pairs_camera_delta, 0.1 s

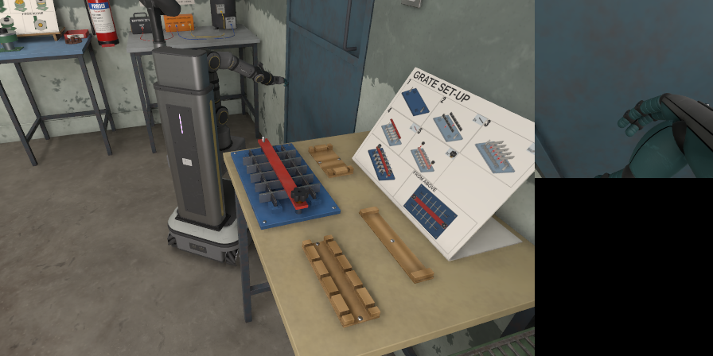R 63 -525 1923, 5 3 100, 100 3 -5, 56, tips 12 5 104, 20 74 105, 5 73 105. Base. Camera 1408, -1 -82 -57

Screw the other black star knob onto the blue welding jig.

position x=+0 y=+21 z=+14 thumb thumb_x=+0 thumb_y=+0 thumb_z=+0 middle middle_x=+0 middle_y=+0 middle_z=+0 | base forward=+0 left=+0 turn_left=+0.0
